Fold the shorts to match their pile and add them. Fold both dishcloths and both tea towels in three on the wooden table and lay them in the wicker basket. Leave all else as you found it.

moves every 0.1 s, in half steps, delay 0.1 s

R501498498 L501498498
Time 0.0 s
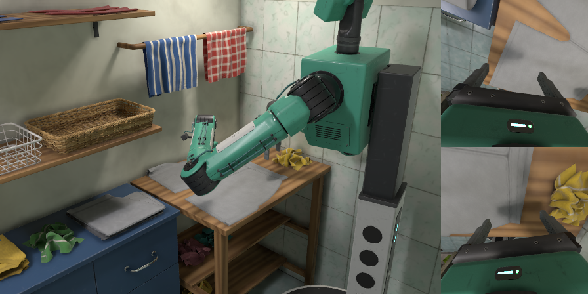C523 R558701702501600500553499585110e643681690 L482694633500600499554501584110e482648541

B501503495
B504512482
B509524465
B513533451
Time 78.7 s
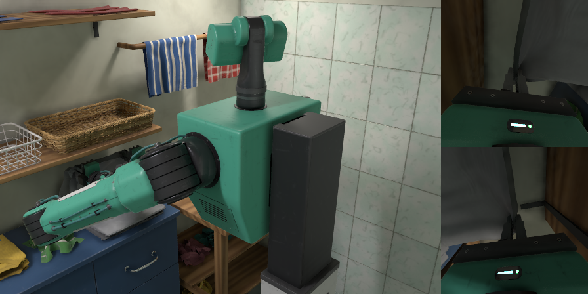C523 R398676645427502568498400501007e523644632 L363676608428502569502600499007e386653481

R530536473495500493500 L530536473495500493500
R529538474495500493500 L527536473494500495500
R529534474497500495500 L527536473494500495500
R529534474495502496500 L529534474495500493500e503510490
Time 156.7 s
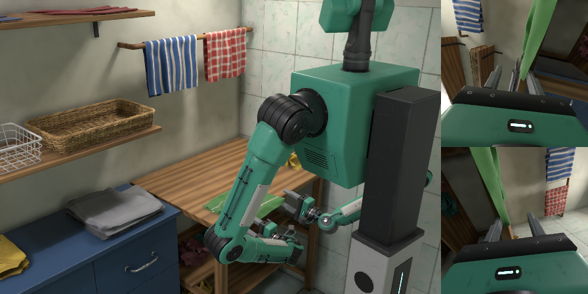C523 R563723641428483568512401488055e679680606 L520723595428483567487599511055e500684505

R503496497
R501496498498500499492 L501498498498502499493
R500496497497500497500 L500498500498502496500
R500498497495500496490 L500498500498500496490
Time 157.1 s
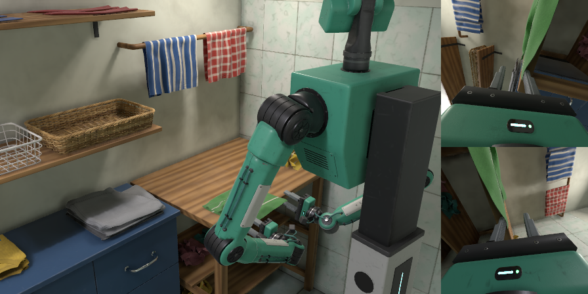C523 R564722641428485568511401489040e680680606 L520722594428485568489599510040e499684504

R500500500497500495500 L500500500495500496500
R499502502497500495490 L498502499495500496490
R496504502495500496500 L496504502497500495500
R496504502495500496500 L495504503497500495500
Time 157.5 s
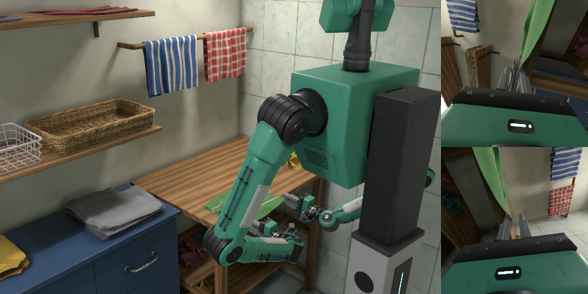C523 R563723641428489568507401493020e681680606 L519723595428489568492599507020e499684504

R497502500
L500500500
hold
hold
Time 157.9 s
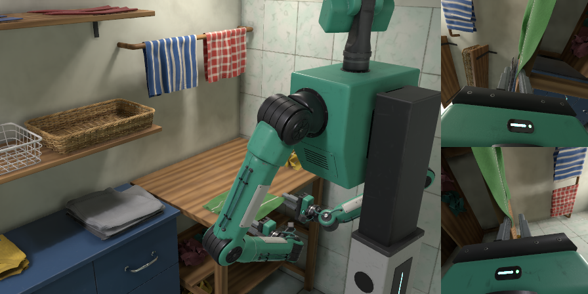C523 R563723641428491568506400494020e681680606 L519724595428491568493600506020e499684504

R500504500500500500490 L501502498500500500490
R499508502500500500480 L498506499500500500480
R499506502 L498506499
R499502502 L501504498
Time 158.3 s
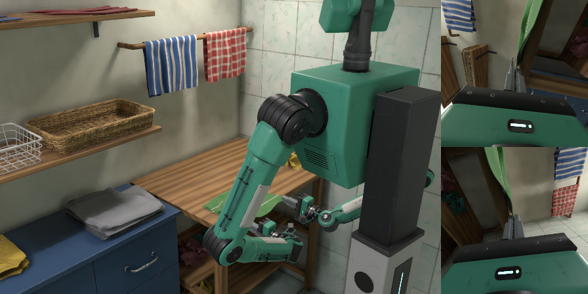C523 R563725642428491569506400494002e680680606 L519725595428491568493600506002e499684504

R500502500498500499500 L501502498
hold
hold
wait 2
R508496491498500499500 L508498491497500497500
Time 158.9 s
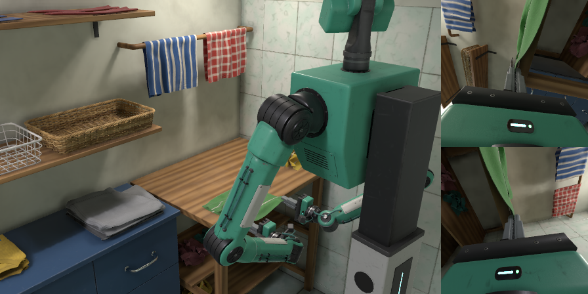C523 R562725642428492569506400494002e680680606 L519725595428491568493600506002e499684504

R517496483497500495500 L517496483495500493500
R522496479497500495500 L520496478495500493500
R522496479497500495500 L520498478495500493500
R521496481494500495500 L519498479495500493500
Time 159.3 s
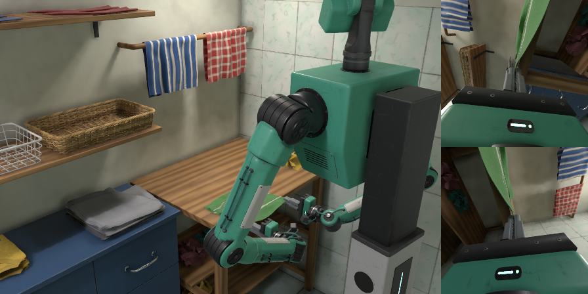C523 R566725639427496569503400497002e685678604 L522725592427496569497600503002e500684500

R521496481494500495500 L519496482494500495500
R519496479497500495500 L521496481494500495500
R520496478497500495500 L520496478495500493500
R522496479494500495500 L520496478495500493500e502500491
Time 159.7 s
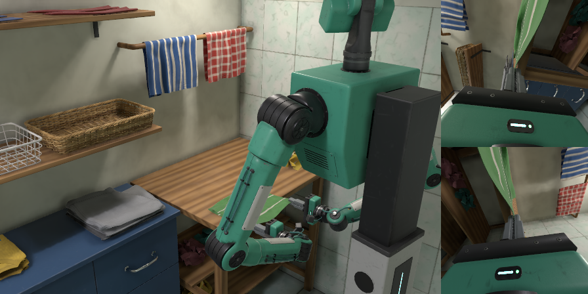C523 R570724634427502569499400501002e690676602 L526724588427503569502600498002e501684497

R522496479492500494500 L520498478495500493500
R522496479495500493500 L521498481495500493500
R522498479495500493500 L522496479494500495500
R522496479495500493500 L523496478492500494500
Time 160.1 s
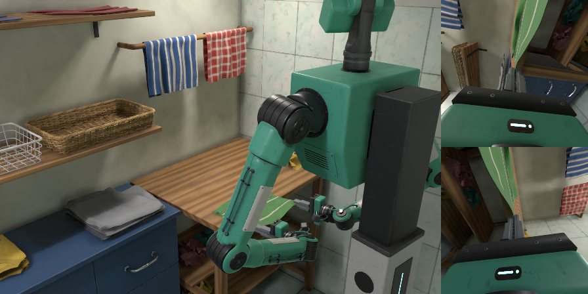C523 R575724630428508569494400506002e695673600 L531724584428509568507600494002e502684494

R523496478493500492500 L523496478493500492500
R523496478493500492500 L523496478495500493500
R522496479494500495500 L522496479495500493500
R511496486497500497500 L513496487
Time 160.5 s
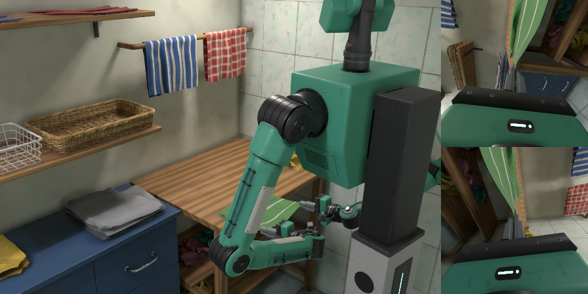C523 R580723626428516568488401511002e700669598 L536723579428516568512599489002e504684491

hold
hold
R500500500
hold
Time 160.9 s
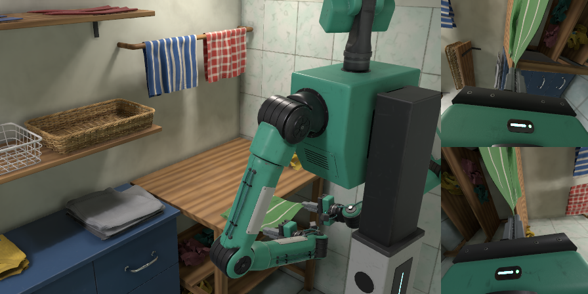C523 R581723625428517568488401512002e700669598 L537723578429518568513598488002e504684491

hold
R495482506492500491500 L495482503492500491500
R487464513484500482500 L487466510483500483500e474488497
R484460513481500479500 L484462513482500481500e472488500
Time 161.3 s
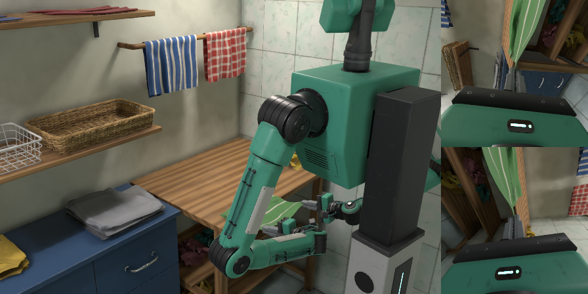C523 R579719626430526567481403518002e702668598 L535719579430527566519596482002e501683490

R484464513481500479500 L483466515482500481500
R483466515482500481500 L482468516482500481500
R481470518482500481500 L479470516482500481500
R479474516481500479500 L479472516482500481500
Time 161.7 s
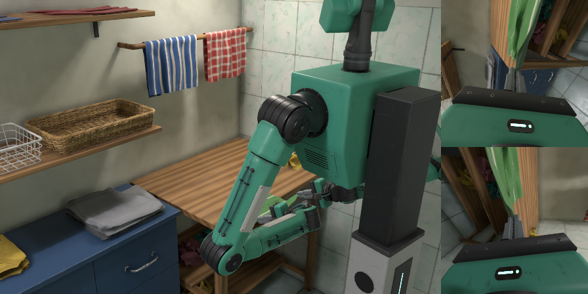C523 R576712630435545562467411531002e701667603 L531712583435545561533589469002e496681490

R479476516481500479500 L479474519482500481500
R479480516481500479500 L476480520482500481500
R479484516481500479500 L476484520481500479500
R477488515481500479500 L476486520481500479500e478492524
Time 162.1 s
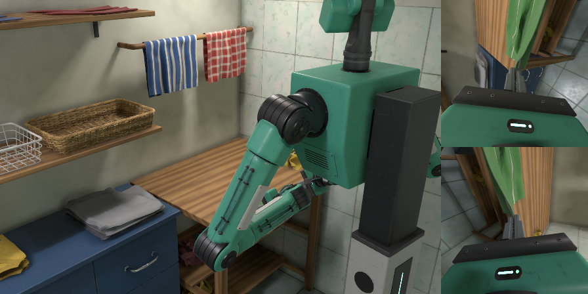C523 R571708634444563554454422543002e693670613 L526708588444563553546578456002e492679493

R478490518479500478500 L476488520481500479500e476492527
R476492520478500477500 L474492520479500478500
R475492518479500478500 L474494523479500475500
R476494520479500478500 L474494523480500476500
